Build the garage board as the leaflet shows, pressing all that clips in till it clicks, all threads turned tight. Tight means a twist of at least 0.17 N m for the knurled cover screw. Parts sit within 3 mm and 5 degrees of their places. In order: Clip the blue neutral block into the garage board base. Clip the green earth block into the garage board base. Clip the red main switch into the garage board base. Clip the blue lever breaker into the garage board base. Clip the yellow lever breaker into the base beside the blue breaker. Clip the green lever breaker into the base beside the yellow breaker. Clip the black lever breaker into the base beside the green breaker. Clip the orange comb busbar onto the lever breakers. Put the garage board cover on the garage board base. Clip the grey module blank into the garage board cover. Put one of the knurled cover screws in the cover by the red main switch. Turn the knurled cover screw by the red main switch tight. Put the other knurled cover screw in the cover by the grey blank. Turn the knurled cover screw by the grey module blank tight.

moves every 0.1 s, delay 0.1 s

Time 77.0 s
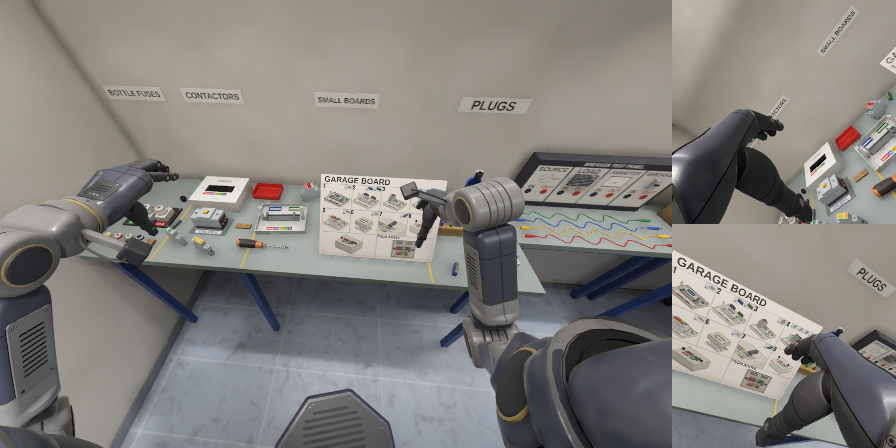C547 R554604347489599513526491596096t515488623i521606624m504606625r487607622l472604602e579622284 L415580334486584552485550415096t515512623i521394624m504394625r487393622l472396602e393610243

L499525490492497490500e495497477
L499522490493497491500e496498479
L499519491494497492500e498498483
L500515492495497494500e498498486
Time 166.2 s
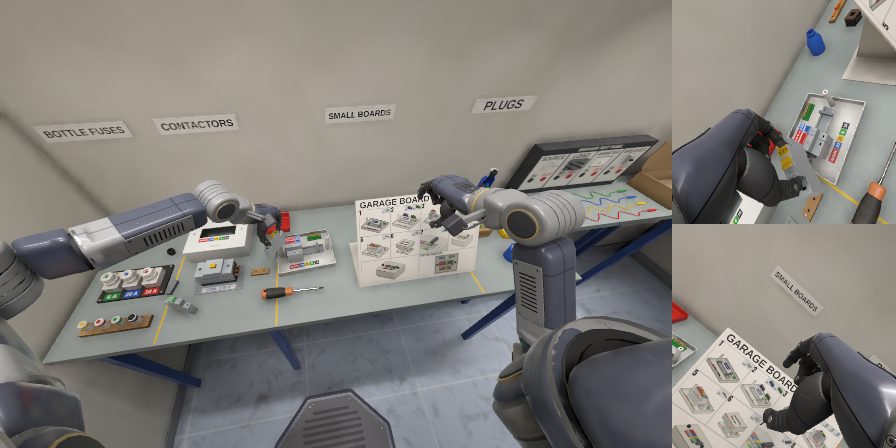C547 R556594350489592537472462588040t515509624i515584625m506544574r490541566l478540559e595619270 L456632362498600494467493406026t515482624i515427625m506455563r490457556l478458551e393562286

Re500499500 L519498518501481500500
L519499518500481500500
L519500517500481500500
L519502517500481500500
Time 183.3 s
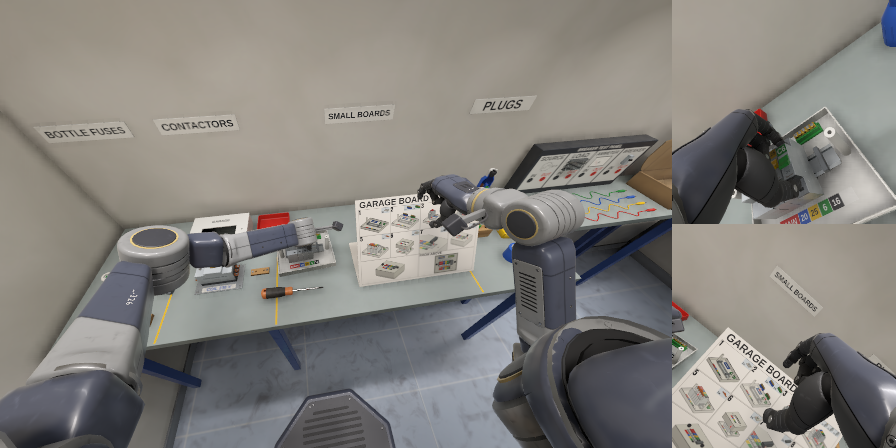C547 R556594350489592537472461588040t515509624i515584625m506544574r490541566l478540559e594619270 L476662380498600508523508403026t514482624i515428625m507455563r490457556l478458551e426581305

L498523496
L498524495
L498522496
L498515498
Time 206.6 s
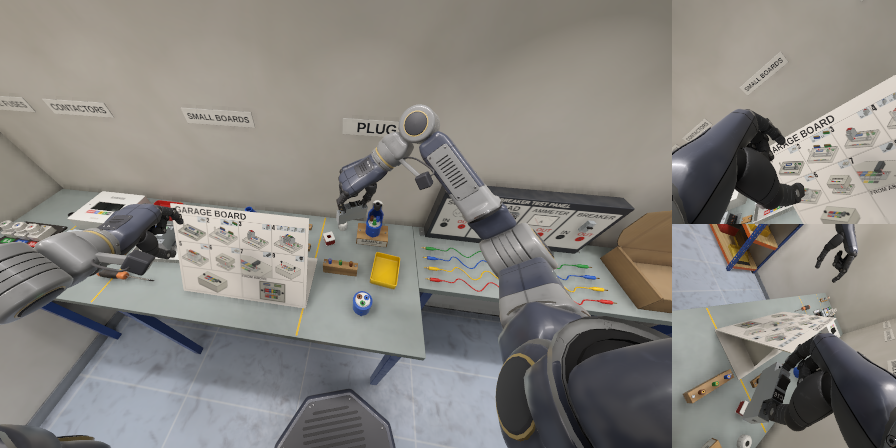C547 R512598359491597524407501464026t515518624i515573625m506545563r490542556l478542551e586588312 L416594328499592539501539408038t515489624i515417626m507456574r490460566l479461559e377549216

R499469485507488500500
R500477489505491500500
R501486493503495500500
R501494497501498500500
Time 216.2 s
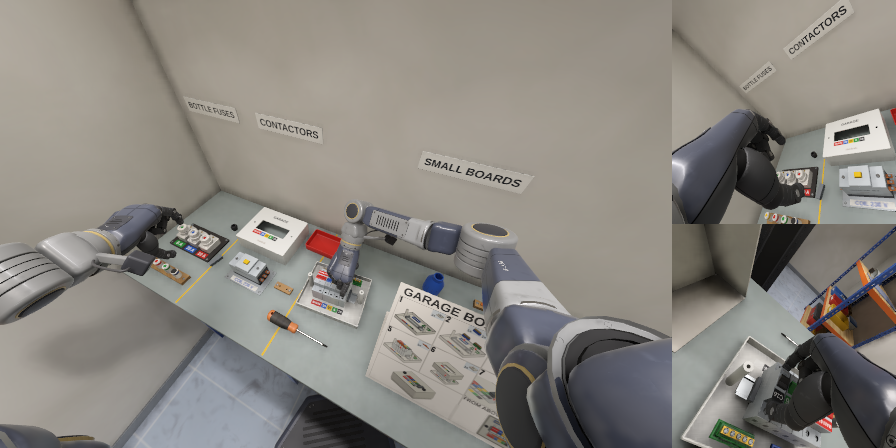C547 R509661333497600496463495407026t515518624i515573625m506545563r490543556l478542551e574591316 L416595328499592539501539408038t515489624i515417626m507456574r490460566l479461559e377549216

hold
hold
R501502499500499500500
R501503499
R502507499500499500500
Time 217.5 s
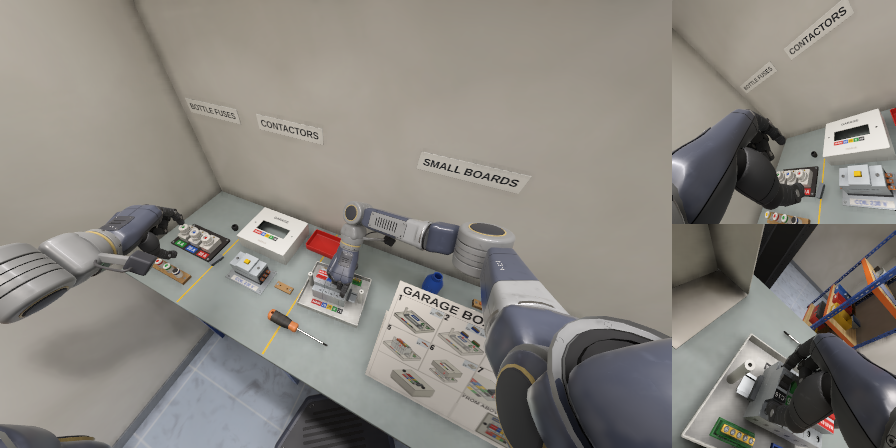C547 R509663335497600499464498407026t515518623i515573625m506545563r490543556l478542551e573591319 L416595329499592539501539408038t515489624i515417626m507456574r490460566l479461559e377550218

R502508499
R502501499
R501496499
R501495499
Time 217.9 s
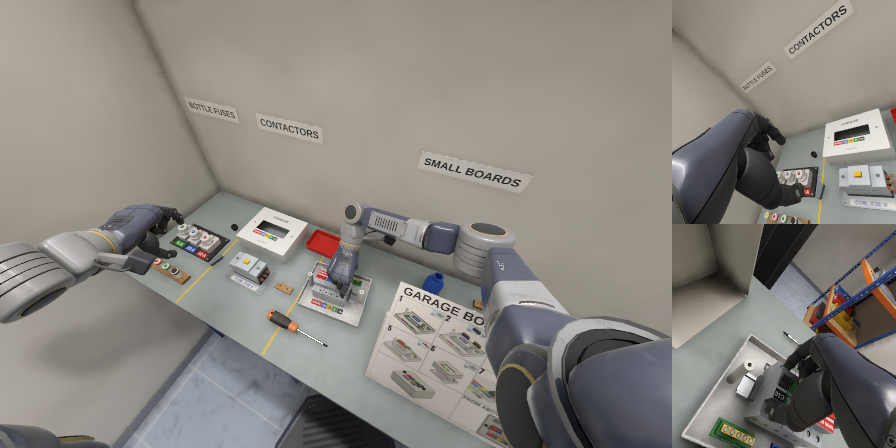C547 R509662334497600497464497407025t515519624i515574625m506545563r490543556l478542551e574591317 L416595329500592539501539408038t515489624i515417626m507456574r490460566l479461559e377550216

R501495498t500511498i501486497
hold
hold
hold
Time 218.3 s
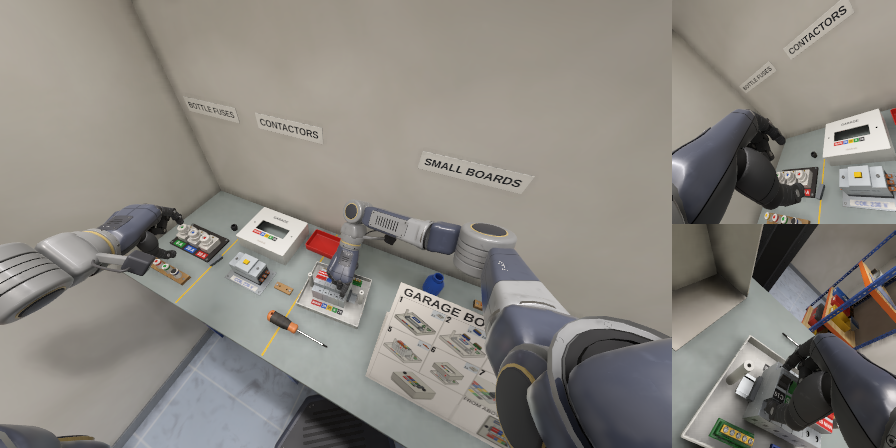C547 R509661333497600496464495407026t515518624i514573625m506545563r490543556l478542551e574591316 L416594328499592539501539408038t515489624i515417626m507456574r490460566l479461559e377549215

hold
R501498499t500506499i501493499
R501500499t500501500i501500500
Rt500499500i500502500
R501497499t500497500i500503500
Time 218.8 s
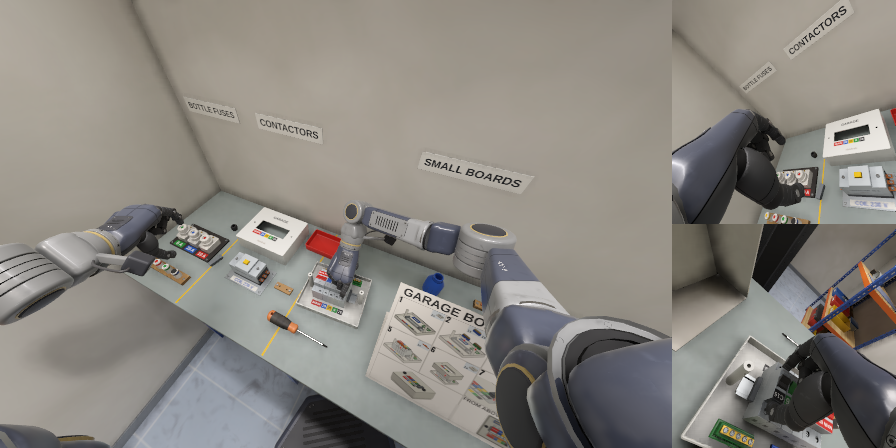C547 R509662333497600496464495407027t515517624i515575625m506545563r490543556l478542551e574591316 L416595328499592539501539408038t515489624i515417626m507456574r490460566l479461559e377549215

R501489499t500496500i500503500
R500480499501501500500t500493500i500507500m500499503r500499502l500499501e506489503
R499469498503504501500t500495500m500500506r500497503l501497503e515485501
R499461497506507503500m500499507r500498506l500499504e524485497
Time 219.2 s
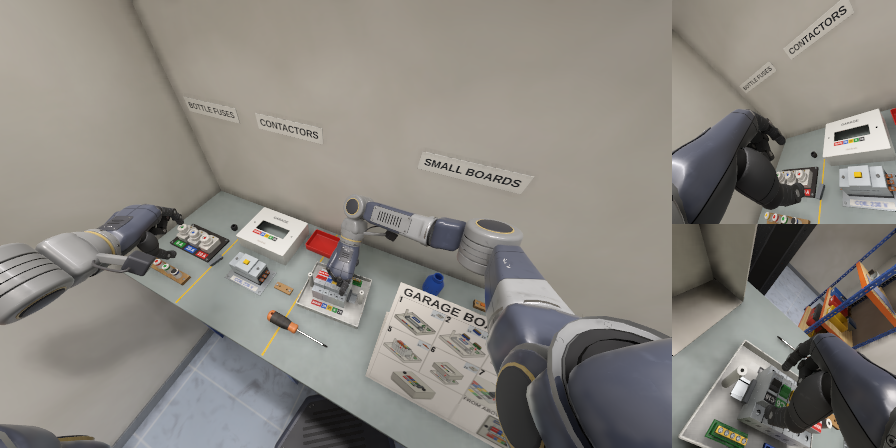C547 R509655333496600497463496407035t515512624i515580625m506544565r490542557l478541551e575588317 L416595328499592539501539408038t515489624i515417626m507456574r490460566l479461559e377549216

R499462496509510506500m500500506r500499504l500499503e529488492
R498467494510512507500m500500505r500500503l500501504e530491488
R497469494510513507500r500500502l501499504
R497470495509513507500t500501500m500500502r500500502l501499504
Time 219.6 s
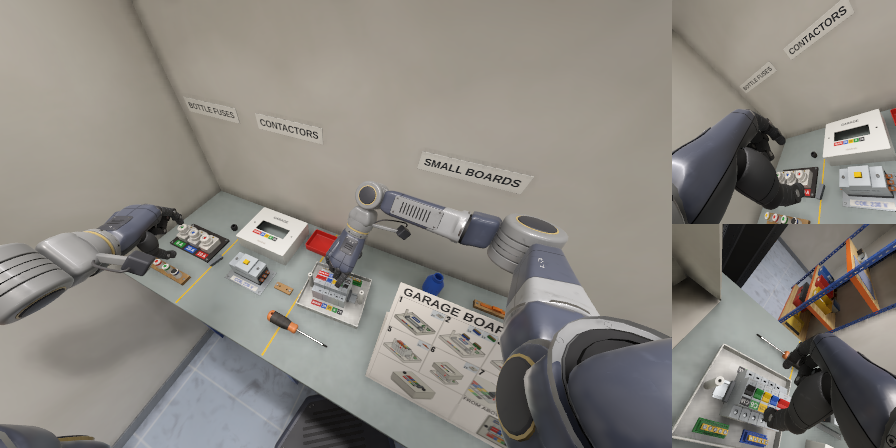C547 R507638332488598514447505416038t515510624i515582625m506544573r490540562l478540557e590582312 L416595328499592539501539408038t515489624i515417626m507456574r490460566l479461559e377550216

R496468496508514507500r500500502
R495465495507515507500r500500502e519491489
R494462494504516506500r500500502e518487491
R494460495502516506500e513487494
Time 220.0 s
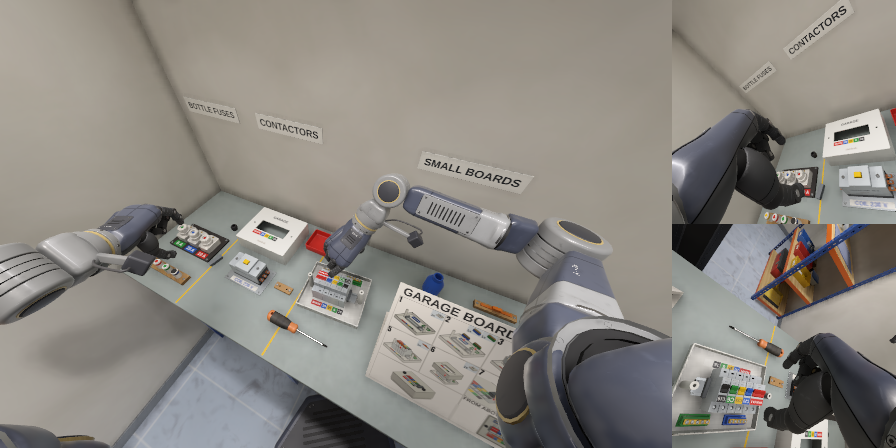C547 R505624331483595526431508428037t515511624i515582625m506544574r490540565l479539559e597580308 L416595328499592539501539408038t515489624i515417626m507456574r490460566l479461559e377549216

R495461496499516506500e510489495
R495465496498514505500e507490497
R496473497498510504500e504490499
R497482497498507503500
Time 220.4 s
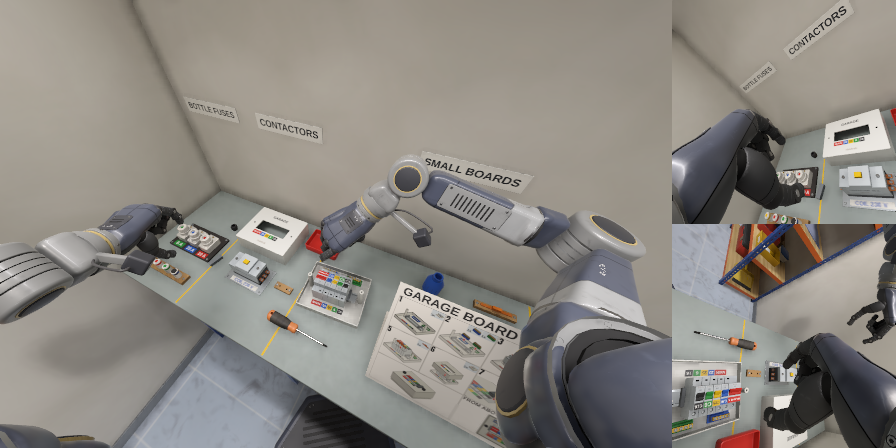C547 R502608330482594529416501446037t515511624i515582625m506544574r490540566l479539559e602574306 L416594328499592539501539408038t515489624i515417626m507456574r490460566l479461559e377549216

R499490498
hold
hold
hold
Rt500499500i500501500
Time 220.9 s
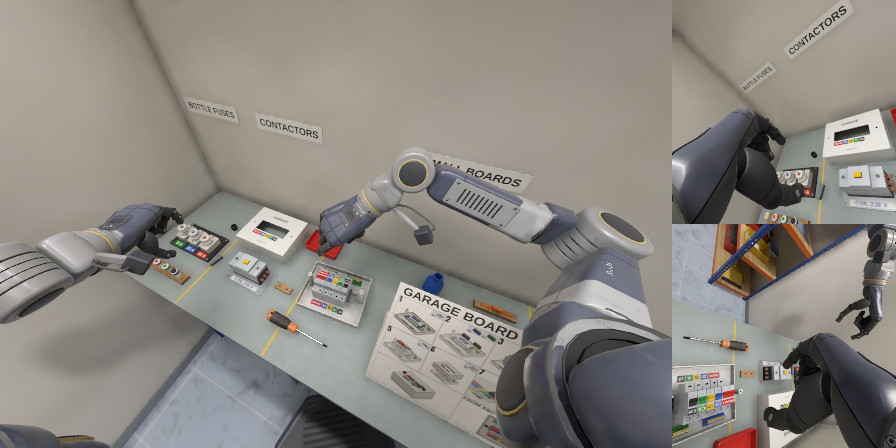C547 R502605329482594529414499449037t515511624i515583625m506544574r490540566l479539559e603572306 L416594328499592539501539408038t515489624i515417626m507456574r490460566l479461559e377549216

Rt500494501i500507501
Rt500486501i500515500
Rt500481499i500519498
Rt501484498i501515498
Ri501509498
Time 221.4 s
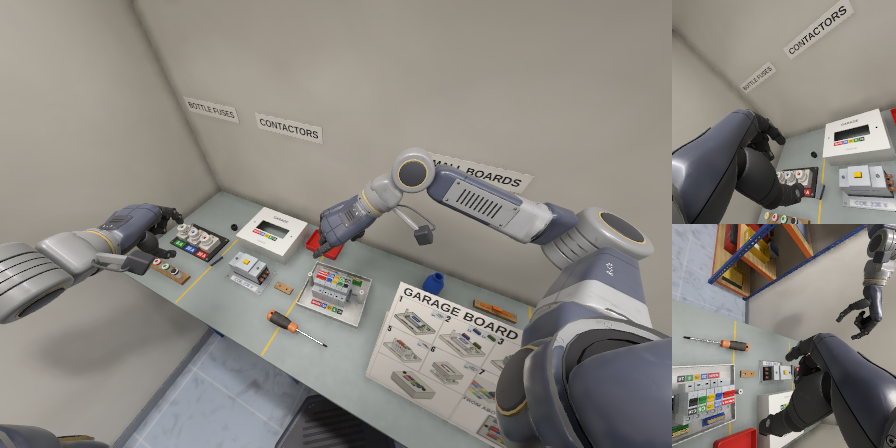C547 R502605329482594529414499449062t515495625i514600625m506544574r490540566l479539559e603572306 L416594328499592539501539408038t515489624i515417626m507456574r490460566l479461559e377549216

hold
hold
hold
B500499500
B498495498
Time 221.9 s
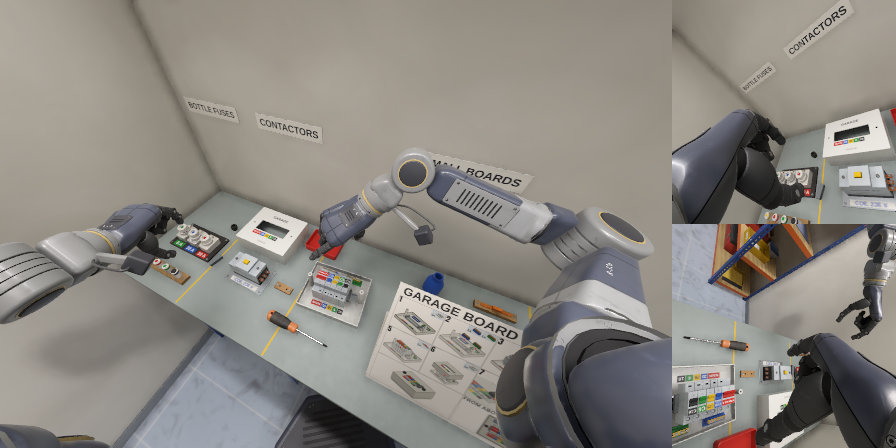C547 R502605329482594529414499449072t516488623i515606623m506544574r490540566l479539559e603572306 L416594328499592539501539408038t515489624i515417626m507456574r490460566l479461559e377549216

B494488494
B489480490
B485471487
B481464484
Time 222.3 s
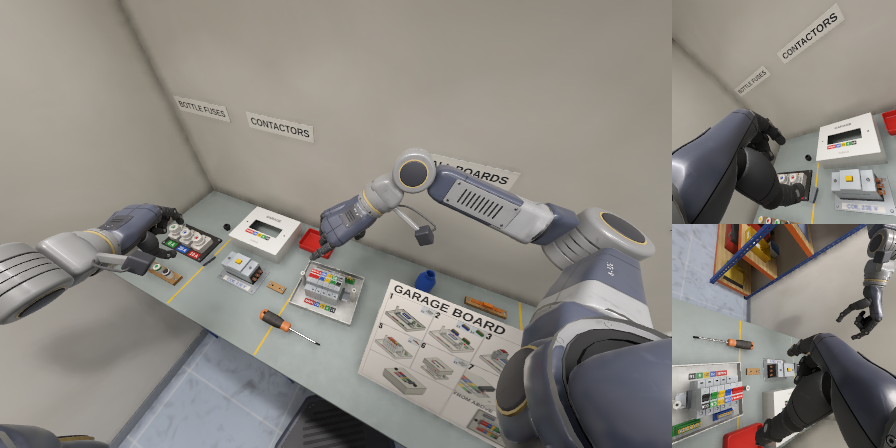C547 R503605329482594528414499449072t516488623i515606623m506544574r490540566l479539559e603572306 L416595328500592539501539408038t515489624i515417626m507456574r490460566l479461559e377549215

B478457480
B474452477
B472447475
B470444474
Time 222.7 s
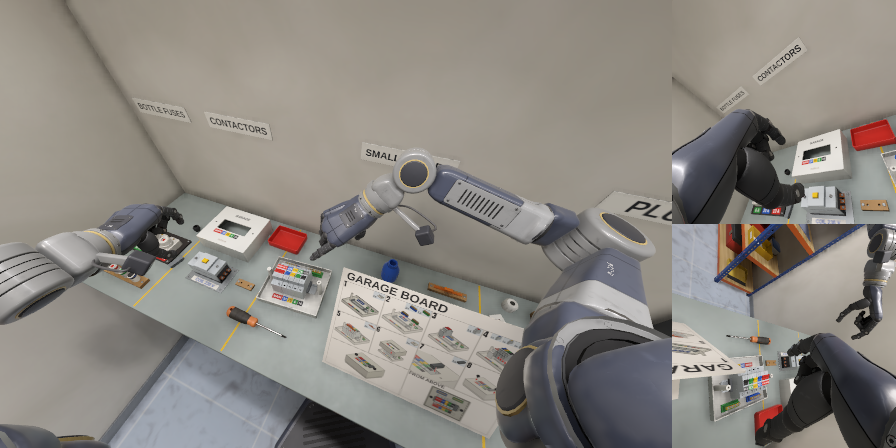C547 R502605329482594528414499449072t516488623i515606623m506544574r490540566l479539559e599572307 L416594328500592539500539408038t515489624i515417626m507456574r490460566l479461559e374549215

B469442473
B468440472
B468440472
B469441473
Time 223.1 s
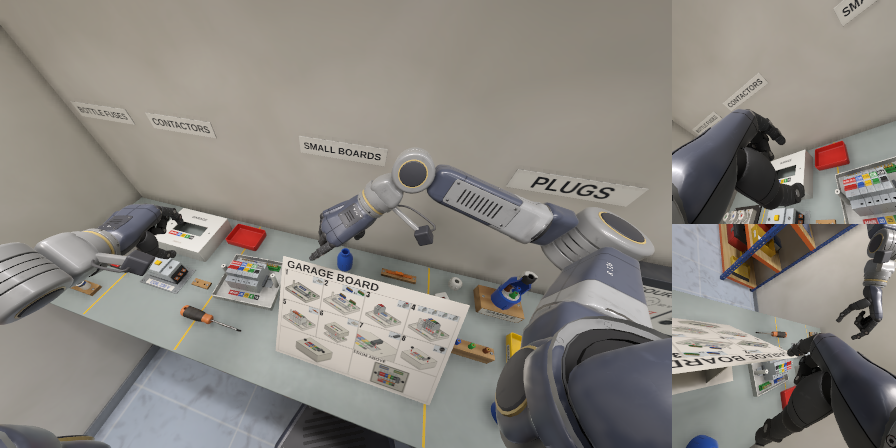C547 R502605329482594529414499449072t516488623i515606623m506544574r490540566l479539559e603572306 L416594328499592539501539408038t515489624i515417626m507456574r490460566l479461559e377549216

B470444474
B472447475
B474452477
B478458480
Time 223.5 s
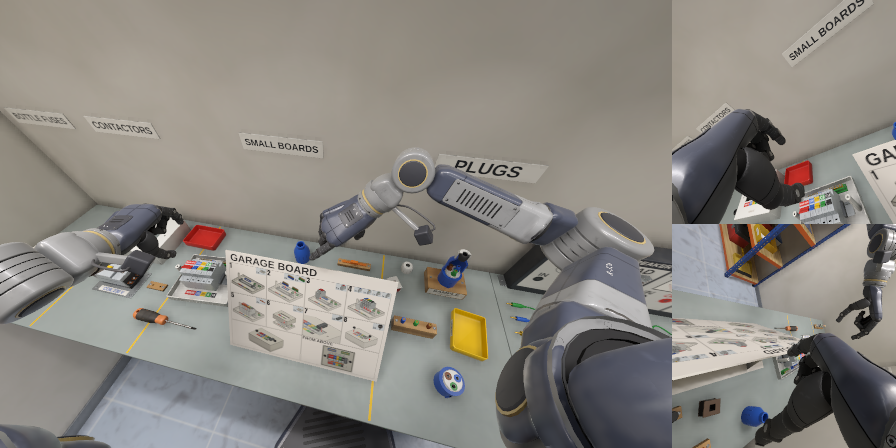C547 R502605329481594529414498449072t516488623i515606623m506544574r490540566l479539559e598572308 L415594328499592539500539408038t515489624i515417626m507456574r490460566l479461559e373549216

B481464483
B485471487
B489479490
B494487494
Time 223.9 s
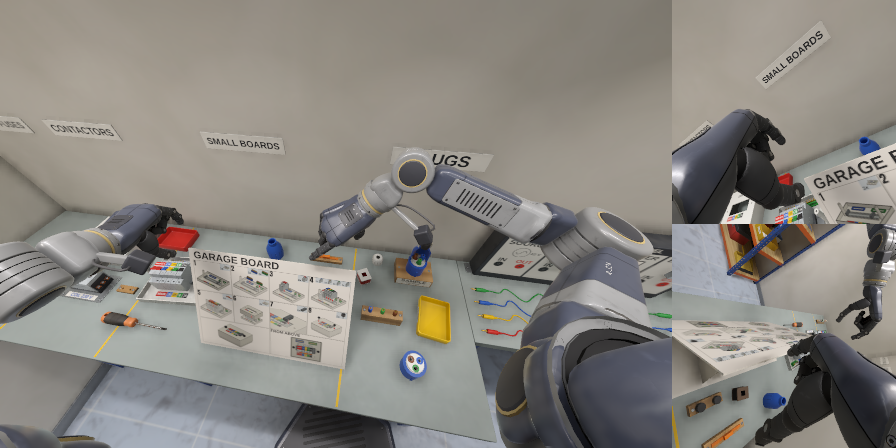C547 R501605330481594529414498449072t516488623i515606623m506544574r490540566l479539559e600572307 L415594329499592539500539408038t515489624i515417626m507456574r490460566l479461559e374549216

hold
hold
hold
hold
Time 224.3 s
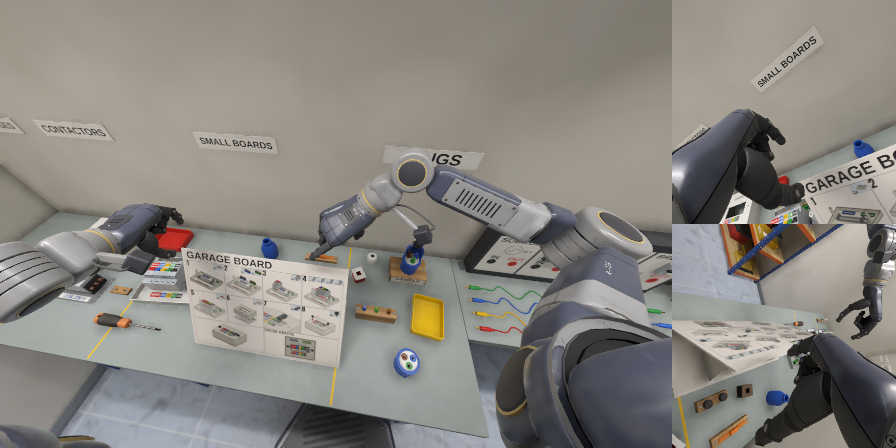C547 R502605330482594529414499449072t516488623i515606623m506544574r490540566l479539559e602572306 L415595328499592539501539408038t515489624i515417626m507456574r490460566l479461559e377549216

hold
hold
hold
hold
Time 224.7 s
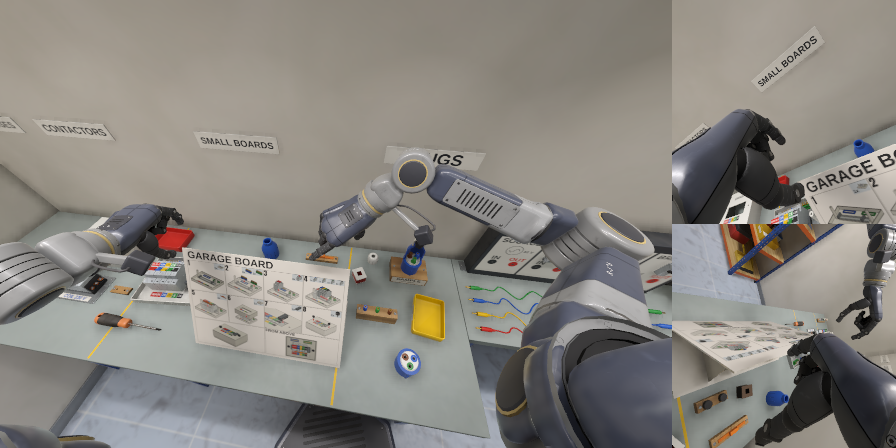C547 R502605329482594529414499449072t516488623i515606623m506544574r490540566l479539559e602572306 L416594328499592539500539408038t515489624i515417626m507456574r490460566l479461559e376549216

hold
hold
hold
hold
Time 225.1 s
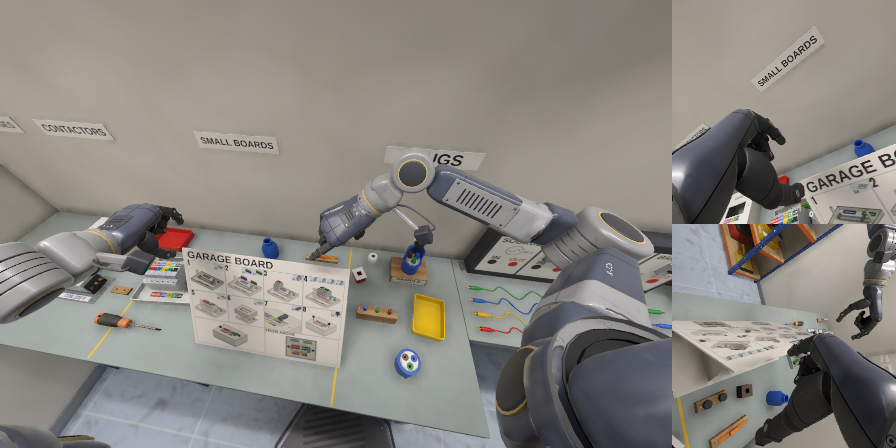C547 R502605329482594529414499449072t516488623i515606623m506544574r490540566l479539559e603572306 L416595328499592539501539408038t515489624i515417626m507456574r490460566l479461559e377549216

hold
hold
hold
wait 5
R499507505500503501500t500506501i500494502
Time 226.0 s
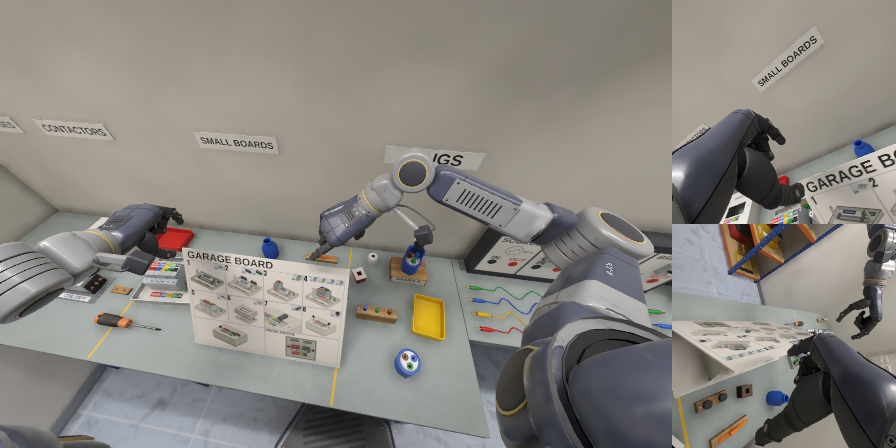C547 R502605329482594529414499449072t516488623i515606623m506544574r490540566l479539559e603572306 L416594328499592539501539408038t515489624i515417626m507456574r490460566l479461559e377549216

R496515513499506502500t500515501i500483500
R493524521498509502500t499515499i499483498
R491530527498512503500t499512494i499487493e493516502
R490535531498514503500t500511488i501488484e490517503
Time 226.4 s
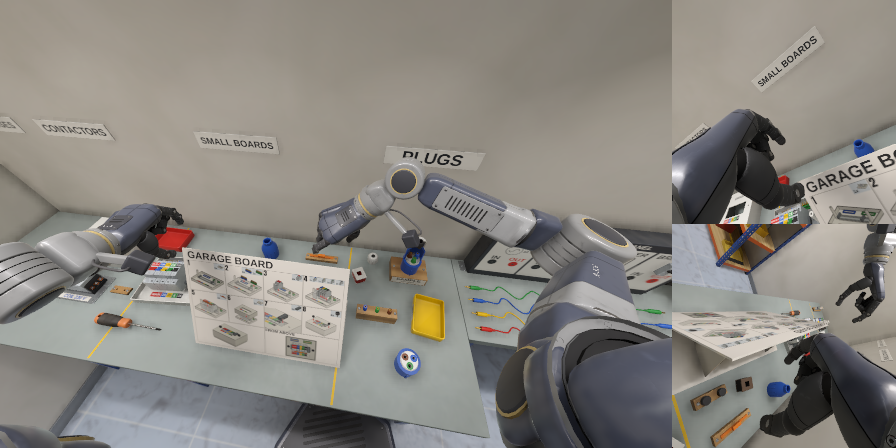C547 R499613337482594528409495459048t515503624i515588623m506544574r490540566l479539559e601576306 L416594328499592539501539408038t515489624i515417626m507456574r490460566l479461559e377549216

R490536532497515502500t501511485i502489486e486517505
R489536532494515501500t501511488i501491491e481515509
R489536533492516500500t499503497i499500499e477512512
R489534532491515498500t500505497i500497498m500500498r500500498l500500498e474508514
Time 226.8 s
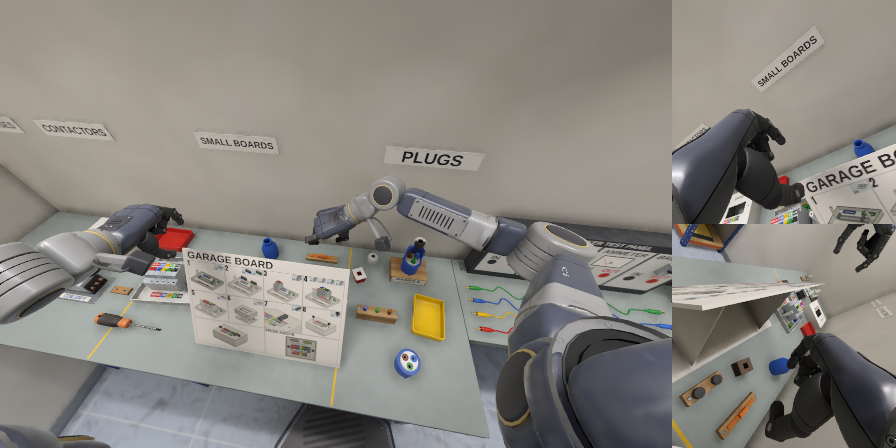C547 R495629351486596524402491481027t516517608i516575608m506544574r490540566l479539559e595583309 L416595328499592539501539408038t515489624i515417626m507456574r490460566l479461559e377549216

R489531530490514497500t500503498i500499499m500500501r500500501l501500500e471505516
R490531529489514496500t500500499i501496499m500500501r500500501
R491532527489513496500t500500499i500500501l500500501
R492538523490511496500t500501500i500498500
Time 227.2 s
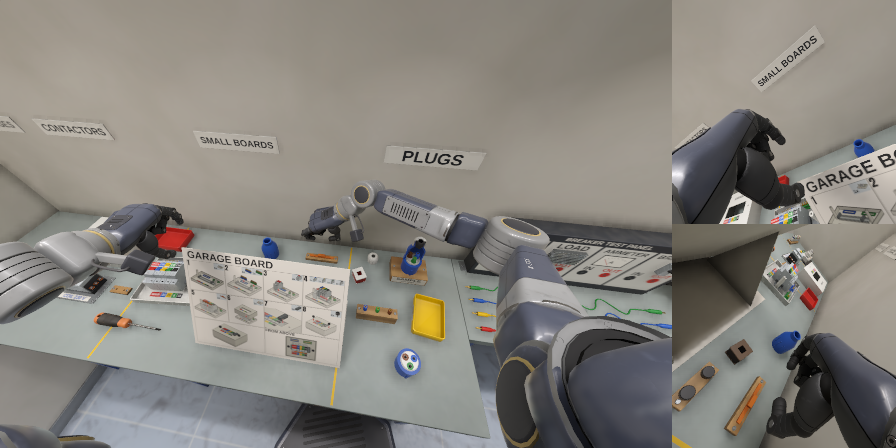C547 R490643364496599510400495503024t516519607i517573607m506544574r490540566l479539559e583586315 L416594328499592539501539408038t515489624i515417626m507456574r490460566l479461559e377549216

R494544518492509497500t501501499i500501500
R497544510496505498500e472515500
R500540504499502499500e480515497
R501531500e486513496
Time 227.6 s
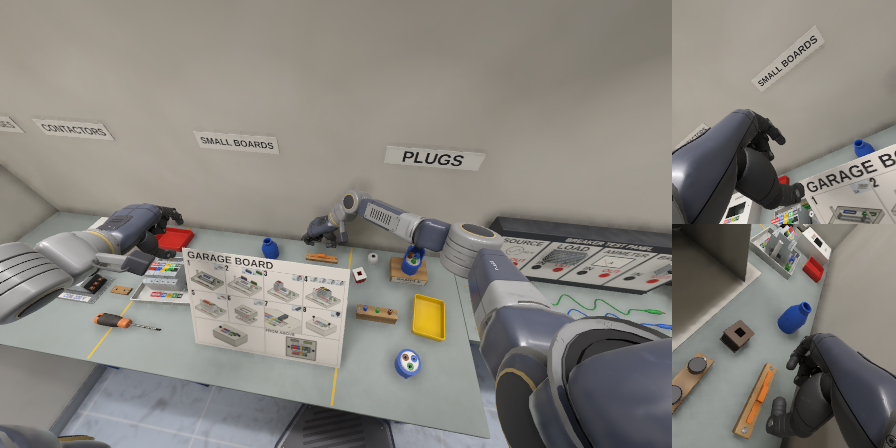C547 R488663371501600500401501514024t517520606i517574608m506544574r490540566l478539560e568592317 L416595328499592539501539408038t515489624i515417626m507456574r490460566l479461559e377549215

R501522499
R501510499
hold
hold
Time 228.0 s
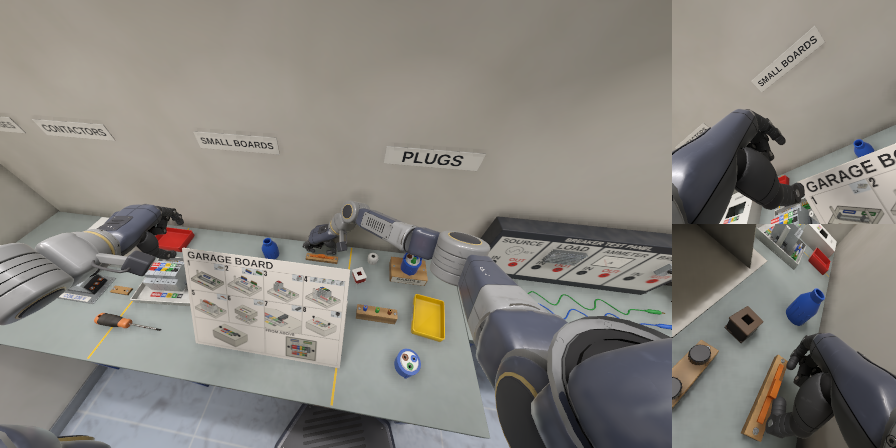C547 R488671371501600500401500515024t517520606i517574608m506544574r490540566l478539560e564597316 L416595328499592539501539408038t515489624i515417626m507456574r490460566l479461559e377549216

R501499499
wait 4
R501498499
hold
hold
hold
Le498511501
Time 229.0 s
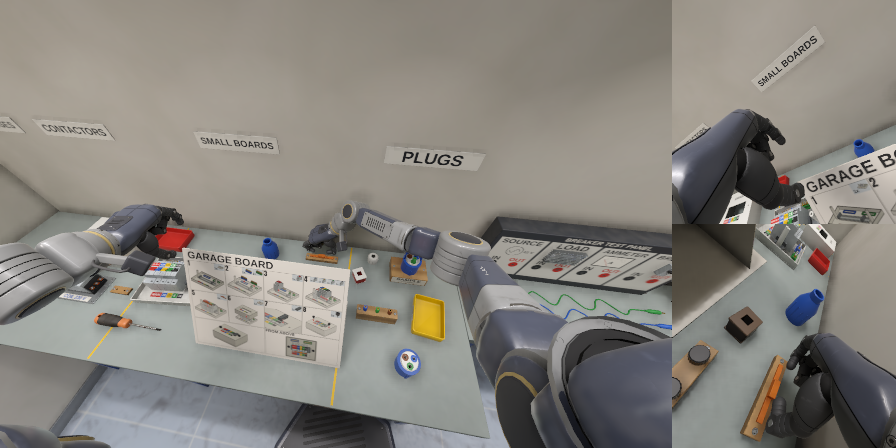C547 R488670371501600500401500515024t517520606i517574608m506544574r490540566l478539560e564596316 L416595328499592539501539408038t515489624i515417626m507456574r490460566l479461559e377549216

Le497531502
Le497545501
Le500549505
Le503550508
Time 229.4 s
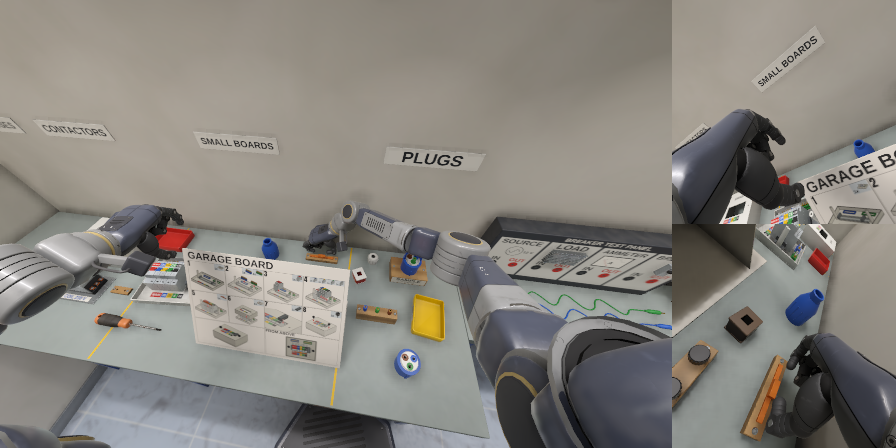C547 R488671371500600500401500514024t517520606i517574608m506544574r490540566l478539560e564597316 L416595328500592539501539408038t515489624i515417626m507456574r490460566l479461559e376566216

Le506550510
Le510550513
Le513548515
Le516546517
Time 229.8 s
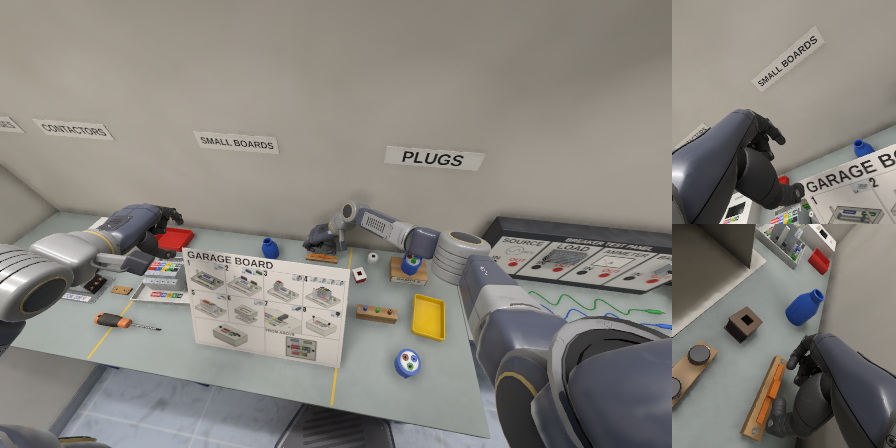C547 R488670371501600500401500515024t517520606i517574608m506544574r490540566l478539560e564596316 L416595328500592539501539408038t515489624i515417626m507456574r490460566l479461559e381588220

Le518543519
Le520540521
Le523537522
Le525534523
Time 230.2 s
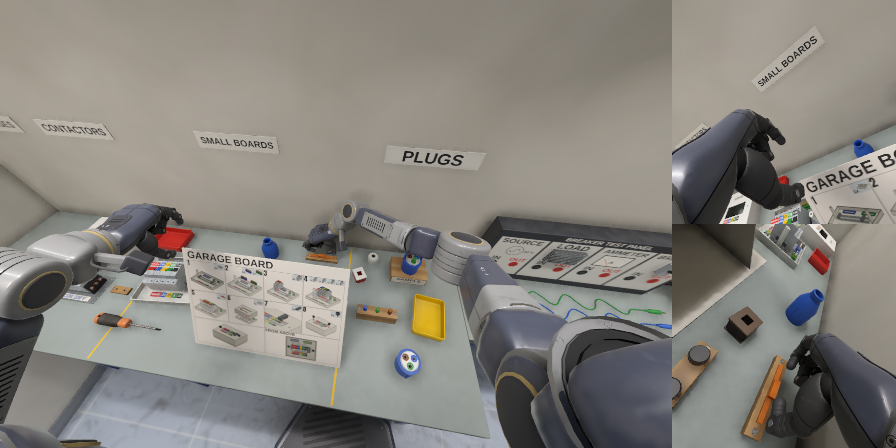C547 R488670371501600500401501515024t517520606i517574608m506544574r490540566l478539560e564596316 L416594328500592539501539408038t515489624i515417626m507456574r490460566l479461559e390606228

Le526530523
L501499499e526526524
Le526523524
Le525519523
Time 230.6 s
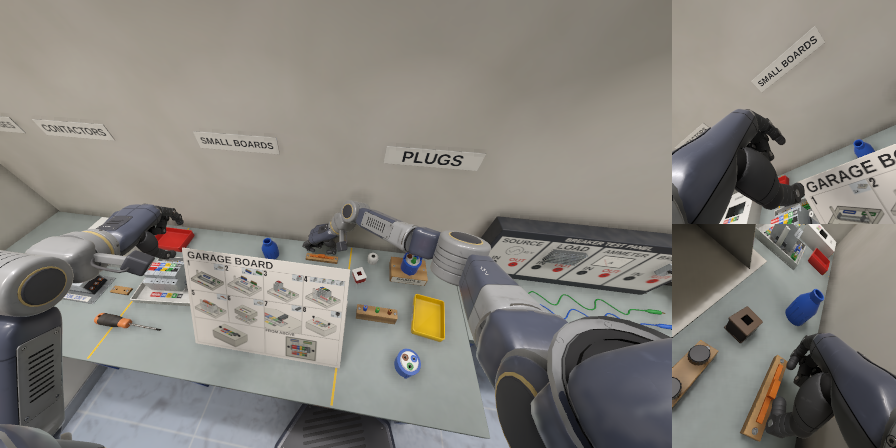C547 R488670371500600500401500515024t517520606i517574608m506544574r490540566l478539560e564596316 L416594328500592539501539408038t515489624i515417626m507456574r490460566l479461559e401618238

Le525516522
Le524513521
Le523511520
Le522509519
